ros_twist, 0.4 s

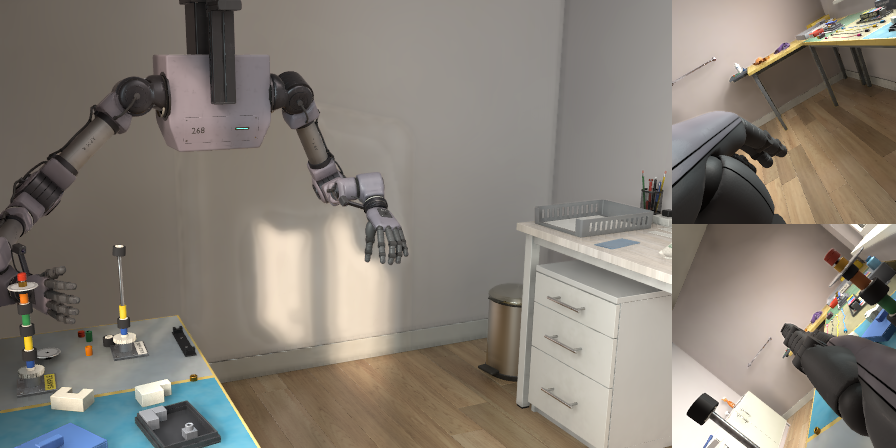R 498 -412 920, 21 98 2, 98 -21 7, 29, tips 56 104 74, 30 143 97, 5 153 102, -20 144 98, -44 121 87. L 402 307 861, 21 -17 -96, -97 4 -22, 96, tips 15 12 123, 26 -105 124, 5 -106 125, -16 -106 122, -40 -102 103. Base. Camera 2037 -574 1379, -88 41 -22, 42 91 0

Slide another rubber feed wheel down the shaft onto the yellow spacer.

right_twist: {linear: {x: 0.001, y: 0.029, z: 0.031}, angular: {x: -0.49, y: -0.13, z: 0.02}}
right_gripper: {position: 0.029}
right_thumb: {thumb_x: 0.000, thumb_y: 0.000, thumb_z: 0.000}
right_index: {index_x: 0.000, index_y: 0.000, index_z: 0.000}
right_middle: {middle_x: 0.000, middle_y: 0.000, middle_z: 0.000}
right_ring: {ring_x: 0.000, ring_y: 0.000, ring_z: 0.000}
right_little: {little_x: -0.001, little_y: 0.005, little_z: -0.007}
left_twist: {linear: {x: 0.000, y: 0.000, z: 0.000}, angular: {x: 0.00, y: 0.00, z: 0.00}}
left_gripper: {position: 0.096}
left_thumb: {thumb_x: 0.000, thumb_y: 0.000, thumb_z: 0.000}
left_index: {index_x: 0.000, index_y: 0.000, index_z: 0.000}
left_middle: {middle_x: 0.000, middle_y: 0.000, middle_z: 0.000}
left_ring: {ring_x: 0.000, ring_y: 0.000, ring_z: 0.000}
left_little: {little_x: 0.000, little_y: 0.000, little_z: 0.000}
cmd_vel: {linear: {x: 0.000, y: 0.000}, angular: {z: 0.000}}
